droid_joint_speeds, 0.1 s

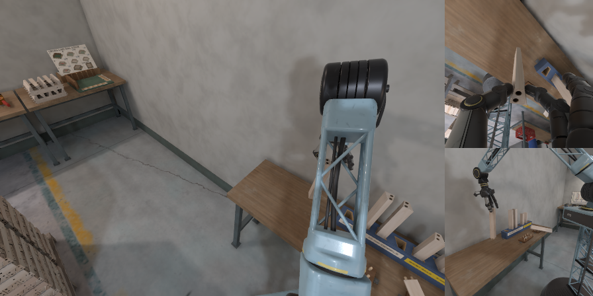R joints 19 42 -19 83 8 66 64, 660 -394 350, -20 2 -98, -21 -98 2, 20, tips 0 -23 176, 30 94 176, 0 21 178, -30 95 176. Torso joints 579. Base. Camera 26 192 1020, 76 -10 -64, -13 -99 0

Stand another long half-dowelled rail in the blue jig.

[0.21, -0.04, -0.10, 0.00, 0.08, 0.12, 0.04, 0.96, 0.000, 0.000, 0.000, 0.000, 0.000, 0.000, 0.000, 0.000, 0.000, 0.000, 0.000, 0.000, 0.000, 0.000, 0.000, 0.00]
